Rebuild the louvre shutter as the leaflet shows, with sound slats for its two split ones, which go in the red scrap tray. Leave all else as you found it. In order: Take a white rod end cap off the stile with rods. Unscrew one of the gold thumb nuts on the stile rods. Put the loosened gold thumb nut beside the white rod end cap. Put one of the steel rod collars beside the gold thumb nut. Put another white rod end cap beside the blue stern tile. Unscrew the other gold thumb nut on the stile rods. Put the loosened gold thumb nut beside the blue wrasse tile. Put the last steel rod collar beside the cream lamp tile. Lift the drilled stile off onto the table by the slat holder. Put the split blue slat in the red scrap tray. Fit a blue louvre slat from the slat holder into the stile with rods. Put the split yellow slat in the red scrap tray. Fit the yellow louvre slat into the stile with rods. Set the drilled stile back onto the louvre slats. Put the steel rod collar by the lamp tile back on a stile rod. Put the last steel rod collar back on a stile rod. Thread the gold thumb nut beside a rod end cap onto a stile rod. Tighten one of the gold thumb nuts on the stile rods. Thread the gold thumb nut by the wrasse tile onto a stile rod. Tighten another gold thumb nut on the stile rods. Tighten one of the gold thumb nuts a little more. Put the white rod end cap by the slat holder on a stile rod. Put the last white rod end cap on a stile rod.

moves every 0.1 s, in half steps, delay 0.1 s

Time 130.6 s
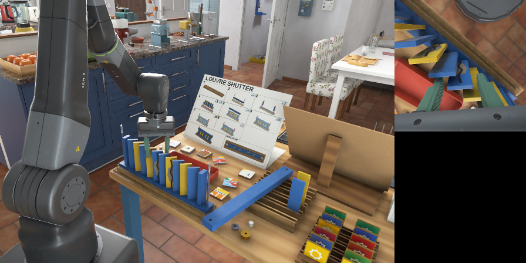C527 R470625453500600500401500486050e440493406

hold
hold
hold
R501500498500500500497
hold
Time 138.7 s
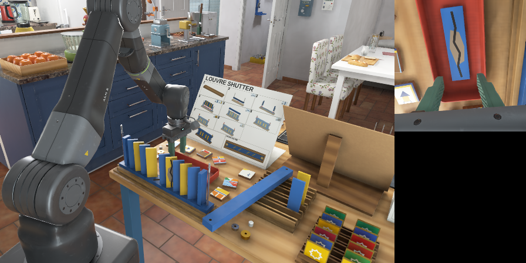C527 R487641483500600500437500422050e453511433

R572450449500532500500
R578456442500536500500
R580458441500540500500
R580460441498544499500
R582466441498546499500
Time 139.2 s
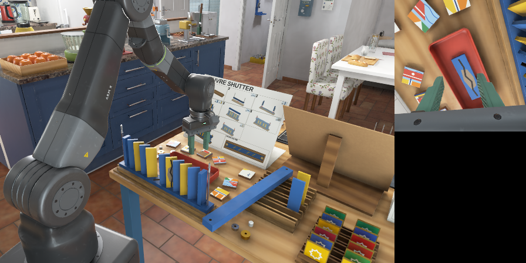C527 R511627466499600500411500454050e462505421

R584468442500546500500
R583468440500548500500
R583470440499550498500
R583474440499550498500
R583476440498548499500
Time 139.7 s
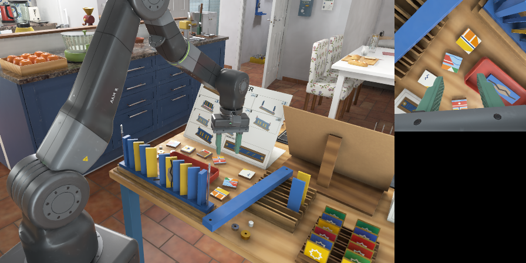C527 R532620451500600500400500494050e472504411

R583476440500548500500
R585478440500548500500
R585480440498546499500
R583484440499542498500
R583486438501540498500
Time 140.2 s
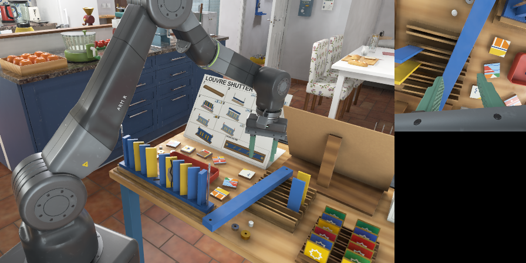C527 R556615435500600500407500538050e484507404

R583492440501536498500
R578502442500530500500
R563512453500524500500
R542518468499516498500
R521516483499508498500
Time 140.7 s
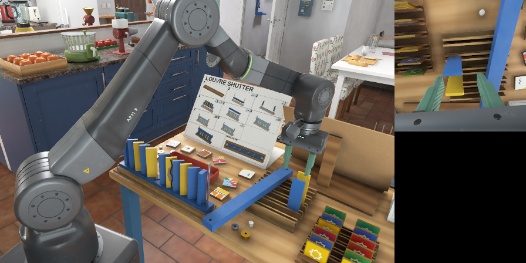C527 R575617421500600500420500561050e496515400

R506506493
hold
R498498499500500500500
hold
hold
R496510499
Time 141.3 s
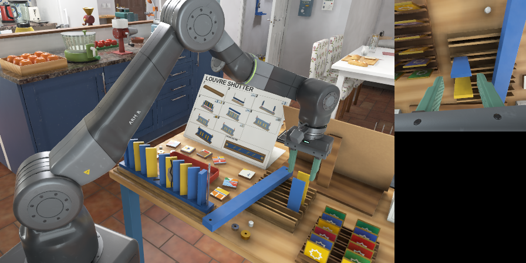C527 R576618420500600500421500562050e497516399

R496522499
R498528501500498500500
R496530501
R496528499500498500500
R496522499
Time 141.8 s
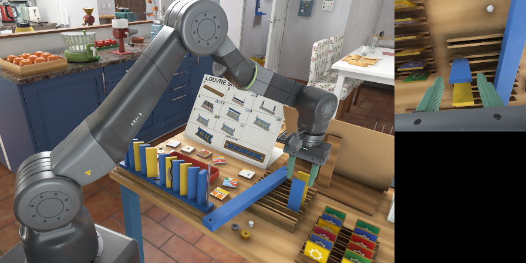C527 R576625421500600500421500561050e500519401

R498512499
hold
hold
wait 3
R496496499
hold
